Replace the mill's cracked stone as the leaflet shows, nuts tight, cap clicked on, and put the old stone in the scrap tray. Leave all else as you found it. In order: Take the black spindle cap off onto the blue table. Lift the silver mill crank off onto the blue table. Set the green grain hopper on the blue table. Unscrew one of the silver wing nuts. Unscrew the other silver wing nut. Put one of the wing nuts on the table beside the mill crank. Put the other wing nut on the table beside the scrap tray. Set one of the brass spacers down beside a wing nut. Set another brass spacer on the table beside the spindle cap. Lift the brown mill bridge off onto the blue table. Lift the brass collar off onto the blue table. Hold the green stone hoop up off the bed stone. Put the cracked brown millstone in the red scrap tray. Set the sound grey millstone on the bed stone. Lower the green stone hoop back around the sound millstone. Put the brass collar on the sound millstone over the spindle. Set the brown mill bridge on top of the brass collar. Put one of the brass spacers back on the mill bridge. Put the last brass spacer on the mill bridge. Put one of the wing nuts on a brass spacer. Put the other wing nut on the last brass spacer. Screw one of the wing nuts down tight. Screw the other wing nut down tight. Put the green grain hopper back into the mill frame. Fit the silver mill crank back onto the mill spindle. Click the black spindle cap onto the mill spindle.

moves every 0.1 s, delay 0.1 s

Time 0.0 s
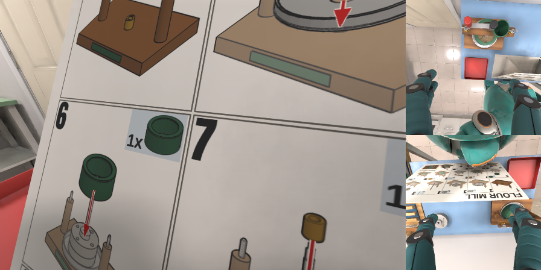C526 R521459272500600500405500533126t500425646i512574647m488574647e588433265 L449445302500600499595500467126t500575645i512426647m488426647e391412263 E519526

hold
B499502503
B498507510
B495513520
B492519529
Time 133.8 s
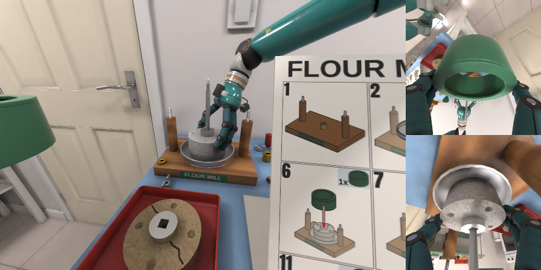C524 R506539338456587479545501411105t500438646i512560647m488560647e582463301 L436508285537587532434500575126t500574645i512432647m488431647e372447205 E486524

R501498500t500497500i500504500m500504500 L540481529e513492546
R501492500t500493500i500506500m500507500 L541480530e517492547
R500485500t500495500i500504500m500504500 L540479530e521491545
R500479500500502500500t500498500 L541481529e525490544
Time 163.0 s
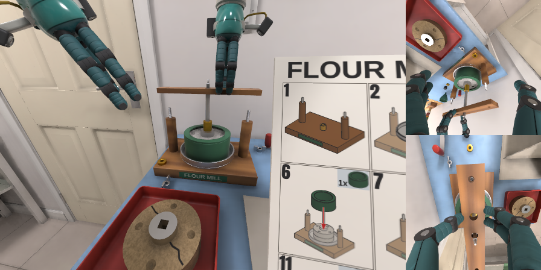C524 R514507336498600498485498401033t500475645i512525646m488525646e575434294 L463509313534591524441501581126t500582641i512419642m488419642e391447245 E486524

hold
R500505500501500499500
R500510499
R500517499
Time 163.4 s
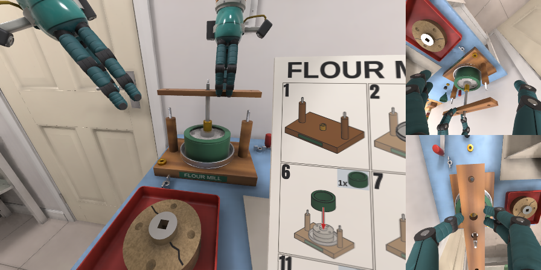C524 R514509336499600499485499401033t500475645i512525646m488525646e575434295 L463509313534591524441501581126t500582641i512419642m488419642e391447245 E486524

R501520500
R501519500
R500513500
R499508500
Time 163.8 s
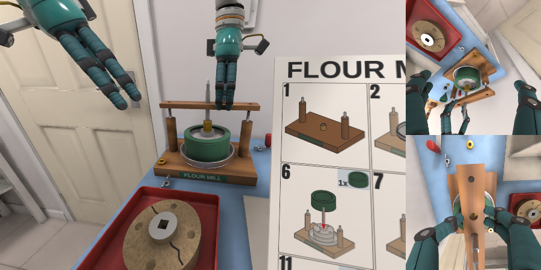C524 R514516336499600499485499401033t500475645i512525646m488525646e574437296 L463509313534591524441501581126t500582641i512419642m488419642e391447245 E486524

R500505500
hold
hold
hold
R500505500
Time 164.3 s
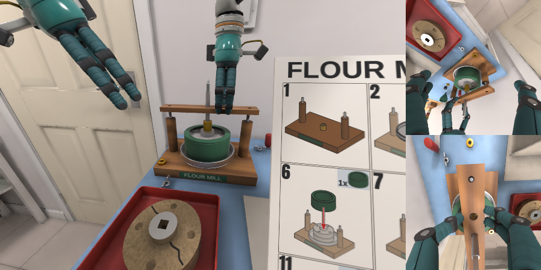C524 R514518336499600499485499401033t500475645i512525646m488525646e574438296 L463509313534591524441501581126t500582641i512419642m488419642e391447245 E486524

R500510500
R500513500499499501500
R500511500
R500509500500500500500
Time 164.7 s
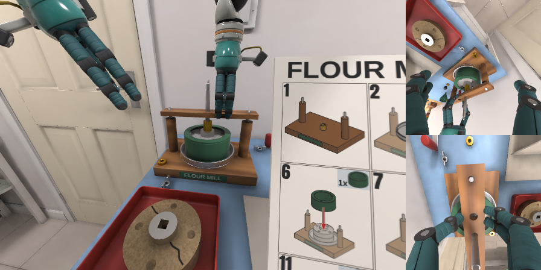C524 R514522336498600498486498401033t500475645i512525646m488525646e574441297 L463509313534591524441501581126t500582641i512419642m488419642e391447245 E486524

R500506500
hold
hold
hold
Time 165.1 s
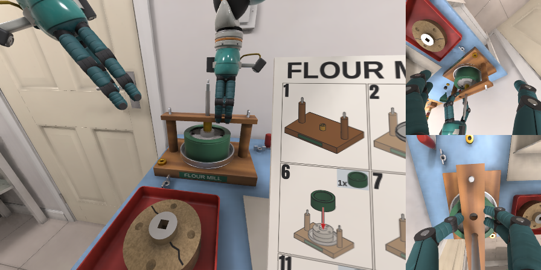C524 R514524336498600499486498401033t500475645i512525646m488525646e574441298 L463509313534591524441501581126t500582641i512419642m488419642e391447245 E486524

R500501500t500517495i500485496m500485496
R501500500t500500501i500499500m500499500
Rt500499500i500501500m500501500
R501500501t500498499i500503500m500503500
Rt500497499i500503500m500504500
R500499500t500494500i500507500m500507500
